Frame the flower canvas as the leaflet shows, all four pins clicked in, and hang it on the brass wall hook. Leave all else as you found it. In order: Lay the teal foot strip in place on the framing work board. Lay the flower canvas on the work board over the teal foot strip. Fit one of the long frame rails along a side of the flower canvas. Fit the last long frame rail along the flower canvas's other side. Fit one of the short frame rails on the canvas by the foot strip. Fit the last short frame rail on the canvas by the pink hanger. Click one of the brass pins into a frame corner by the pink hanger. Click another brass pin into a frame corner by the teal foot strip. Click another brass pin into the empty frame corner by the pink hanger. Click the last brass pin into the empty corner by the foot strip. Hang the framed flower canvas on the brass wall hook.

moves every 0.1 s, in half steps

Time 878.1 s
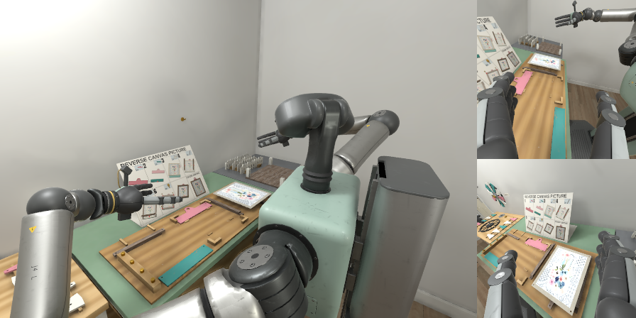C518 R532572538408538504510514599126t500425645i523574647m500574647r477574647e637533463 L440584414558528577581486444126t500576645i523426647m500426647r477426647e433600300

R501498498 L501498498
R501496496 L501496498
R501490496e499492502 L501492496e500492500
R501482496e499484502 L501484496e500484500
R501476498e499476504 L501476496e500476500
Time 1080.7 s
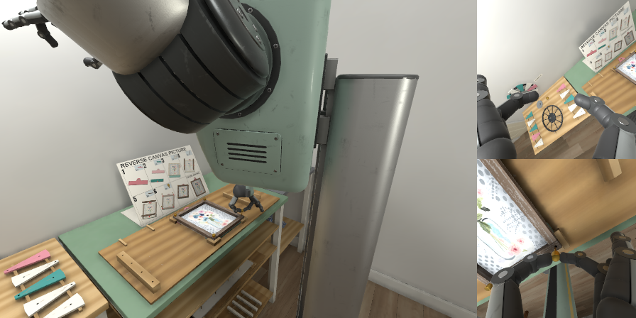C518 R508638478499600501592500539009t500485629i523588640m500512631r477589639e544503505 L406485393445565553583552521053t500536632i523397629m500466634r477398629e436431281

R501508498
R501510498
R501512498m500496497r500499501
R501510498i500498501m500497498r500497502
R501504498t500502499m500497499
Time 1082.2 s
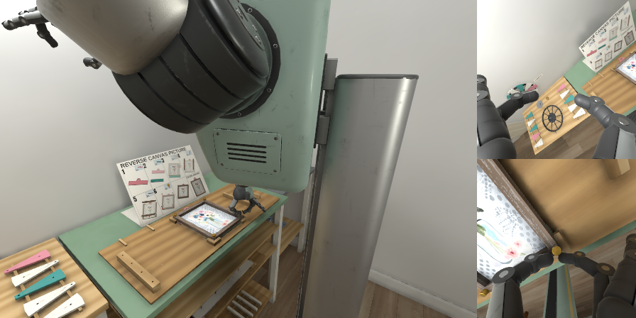C518 R508641478499600501592500539010t500485629i523602629m500512631r477602629e541505505 L405485393445565553583552521053t500536632i523397629m500466634r477398629e436431281

hold
Rm500505500
hold
hold
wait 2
R501498498498500499500
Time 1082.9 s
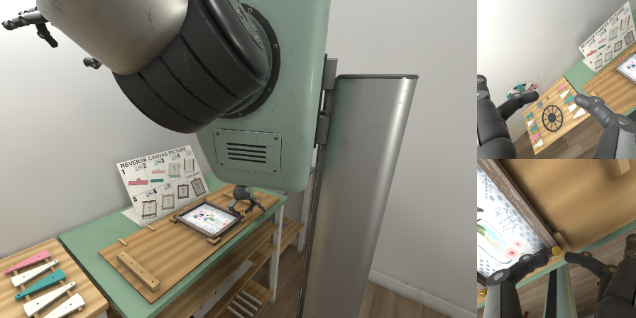C518 R508641478500600500592500539022t500479629i523602629m500519631r477602629e541505505 L405485393445565553583552521053t500536632i523397629m500466634r477398629e436431281

R500498500493500497500
R499498502486500497500
R500496504483500495500
R500496504481500495500
R500496504479500494500
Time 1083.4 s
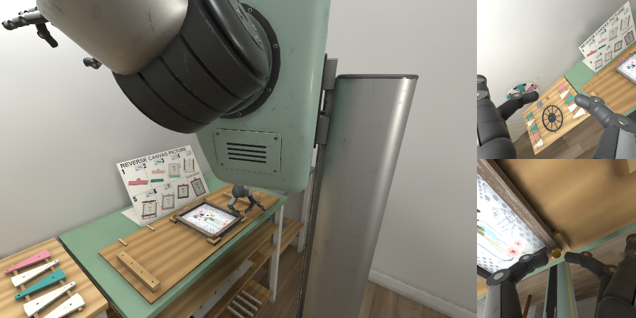C518 R507640479503599486592502539023t500479629i523602629m500519631r477602629e541505505 L405485393445565553583552521053t500536632i523397629m500466634r477398629e436431281

R499496502479500494500
R499496504481500495500
R499498504481500495500
R499498504481500495500
R499498504481500495500
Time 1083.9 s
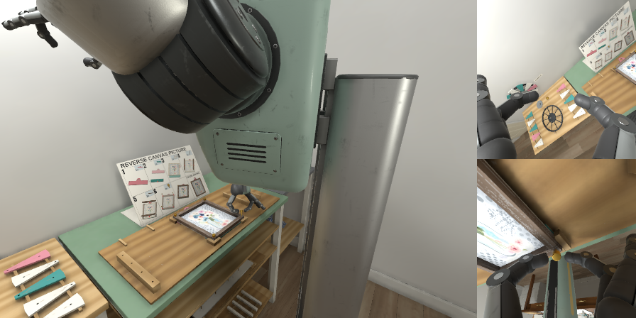C518 R507640480508594467592505538023t500479629i523602629m500519631r477602629e538506505 L405485393445565553583552521053t500536632i523397629m500466634r477398629e436431281

R499498504481500495500
R501498503481500495500
R502498501483498495500
R500498500490498498500
R501498498496500499500
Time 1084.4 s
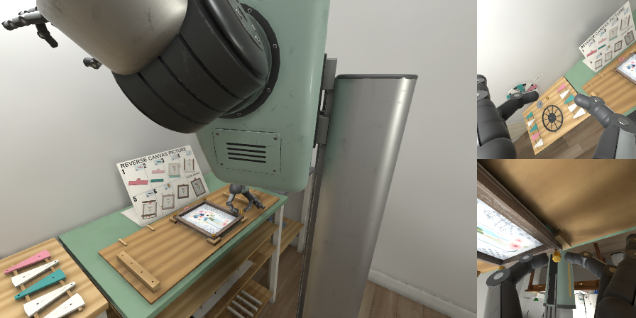C518 R507640481512588454592507537023t500479629i523602629m500519631r477602629e533508506 L405485393445565553583552521053t500536632i523397629m500466634r477398629e436431281

hold
hold
hold
R501500496
R502502494t500503500m500498500
R502502494t500506500m500495500
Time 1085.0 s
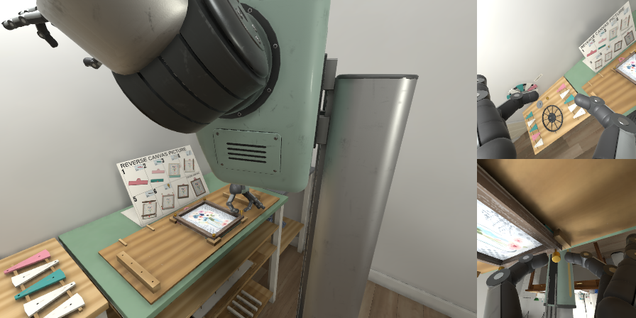C518 R507640480512588454593507537022t500479629i523602629m500519631r477602629e532509506 L405485393445565553583552521053t500536632i523397629m500466634r477398629e436431281

Rm500495500
Rm500495500
Rt500503500m500495500
Rt500503500m500495500
Rt500501500m500498500
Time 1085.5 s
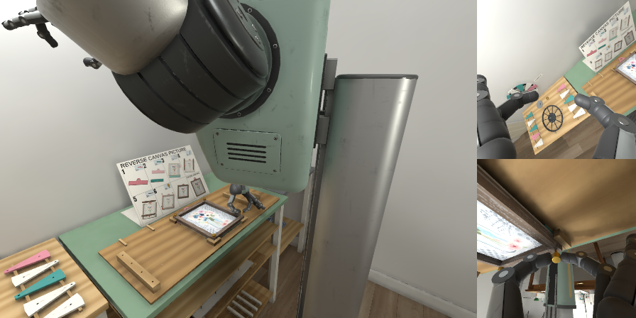C518 R507640480512588454593507537010t500485629i523602629m500513631r477602629e532509505 L405485393445565553583552521053t500536632i523397629m500466634r477398629e436431281

Rt500500499i500499501m500497498r500499501
Rt500502498i500496503m500494496r500495504
Rt500503497i500494505m500492495r500494505
Ri500494505m500493496r500494505
Rt500505498i500494505m500493497r500494505
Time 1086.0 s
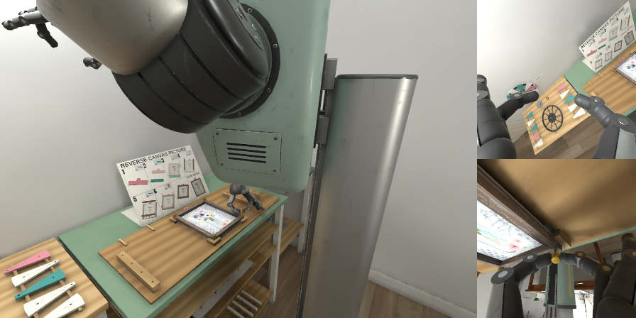C518 R507640480512588454593507537008t500485628i523598633m500511630r477597634e532509505 L405485393445565553583552521053t500536632i523397629m500466634r477398629e436431281

Ri500494505r500494505
Ri500493505r500493505
Ri500493504r500494504
Ri500493504m500492496
Ri500493504r500496502
